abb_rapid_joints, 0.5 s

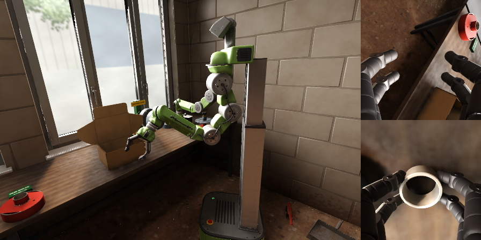R joints 36 31 8 56 141 117 -39, 509 -507 22, 0 0 -100, -81 59 0, 41, tips 19 -28 145, 18 29 146, -18 30 146, -18 -29 146. L joints 22 -22 51 98 134 105 -44, 498 426 212, 49 44 -75, 80 11 59, 68, tips 18 42 146, 18 -42 147, -18 -42 147, -18 41 146. Torso joints 670. Base. Camera 16 1222 654, 26 -92 -29, -97 -25 -5
T_ROB_R: MoveAbsJ [35.9,30.9,7.8,56.4,141.0,116.8,-39.1], vmax, fine, tool0;
T_ROB_R: g_MoveTo 40.5;
T_ROB_R: Set_thumb [19.4,-27.6,145.5];
T_ROB_R: Set_index [18.4,29.0,145.6];
T_ROB_R: Set_middle [-18.4,29.8,145.9];
T_ROB_R: Set_ring [-18.4,-28.9,145.6];
T_ROB_L: MoveAbsJ [22.2,-22.1,50.6,97.9,134.2,105.3,-44.4], vmax, fine, tool0;
T_ROB_L: g_MoveTo 67.6;
T_ROB_L: Set_thumb [18.4,41.7,146.4];
T_ROB_L: Set_index [18.4,-41.9,146.8];
T_ROB_L: Set_middle [-18.4,-42.0,146.5];
T_ROB_L: Set_ring [-18.4,41.2,146.5];
Set_torso [670.0];
Set_base [0.0,0.0,0.0];

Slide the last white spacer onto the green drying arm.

T_ROB_R: MoveAbsJ [34.6,23.5,18.6,65.5,129.5,133.7,-48.4], vmax, fine, tool0;
T_ROB_R: g_MoveTo 25.9;
T_ROB_R: Set_thumb [18.2,3.0,131.9];
T_ROB_R: Set_index [18.4,-15.3,123.0];
T_ROB_R: Set_middle [-18.4,-15.9,122.8];
T_ROB_R: Set_ring [-18.4,14.7,123.8];
T_ROB_L: MoveAbsJ [22.3,-22.1,50.6,98.0,134.2,105.3,-44.4], vmax, fine, tool0;
T_ROB_L: Set_thumb [18.3,41.5,146.2];
T_ROB_L: Set_index [18.4,-41.2,146.8];
T_ROB_L: Set_ring [-18.4,40.8,146.4];
Set_base [0.1,0.1,0.0];
